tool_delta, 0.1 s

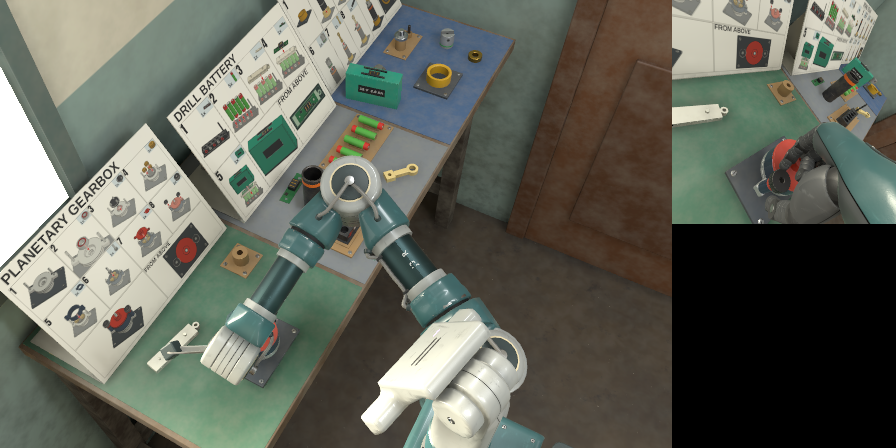R -191 1178 571, 0 100 0, 2 0 100, 19, tips 15 23 124, 15 70 125, 6 43 74, -10 41 66, -22 39 59. Base. Camera 1265, -1 81 59, 100 2 0

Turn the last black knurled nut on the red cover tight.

R500500500500500447501t500500500i500500500m500500500r500500500l500500500 B500500500
